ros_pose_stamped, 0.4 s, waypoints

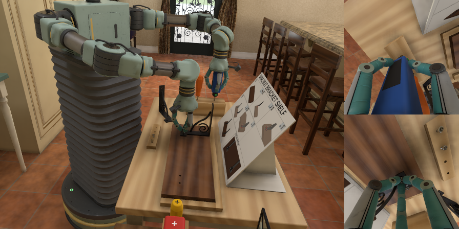R 548 31 64, 0 0 -100, -92 39 0, 6, tips 0 -12 146, 11 6 146, -8 5 146. L 498 334 140, 0 0 -100, 63 -77 0, 39, tips 0 24 145, 25 -14 146, -26 -15 145. Base. Camera 1072 -673 589, -57 68 -47, 75 66 4
right_pose: {position: {x: 0.5478, y: 0.0309, z: 0.0644}, orientation: {x: 0.552, y: -0.834, z: -0.001, w: 0.001}}
right_gripper: {position: 0.0061}
right_thumb: {thumb_x: 0.0000, thumb_y: -0.0117, thumb_z: 0.1463}
right_index: {index_x: 0.0106, index_y: 0.0056, index_z: 0.1464}
right_middle: {middle_x: -0.0084, middle_y: 0.0045, middle_z: 0.1461}
left_pose: {position: {x: 0.4981, y: 0.3336, z: 0.1403}, orientation: {x: 0.941, y: 0.337, z: 0.002, w: 0.001}}
left_gripper: {position: 0.0392}
left_thumb: {thumb_x: 0.0000, thumb_y: 0.0241, thumb_z: 0.1447}
left_index: {index_x: 0.0251, index_y: -0.0141, index_z: 0.1456}
left_middle: {middle_x: -0.0258, middle_y: -0.0150, middle_z: 0.1454}
base: {forward: 0.0000, left: 0.0000, turn_left: 0.000}

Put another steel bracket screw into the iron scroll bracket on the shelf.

right_pose: {position: {x: 0.5481, y: 0.0321, z: 0.0611}, orientation: {x: 0.552, y: -0.834, z: 0.000, w: -0.001}}
right_gripper: {position: 0.0000}
right_thumb: {thumb_x: 0.0000, thumb_y: -0.0072, thumb_z: 0.1443}
right_index: {index_x: 0.0043, index_y: 0.0017, index_z: 0.1431}
right_middle: {middle_x: -0.0026, middle_y: 0.0009, middle_z: 0.1426}
left_pose: {position: {x: 0.4979, y: 0.3338, z: 0.1413}, orientation: {x: 0.941, y: 0.337, z: 0.002, w: 0.001}}
left_gripper: {position: 0.0247}
left_thumb: {thumb_x: 0.0000, thumb_y: -0.0018, thumb_z: 0.1317}
left_index: {index_x: -0.0150, index_y: 0.0048, index_z: 0.1176}
left_middle: {middle_x: 0.0152, middle_y: 0.0031, middle_z: 0.1183}
base: {forward: 0.0000, left: -0.0002, turn_left: 0.000}
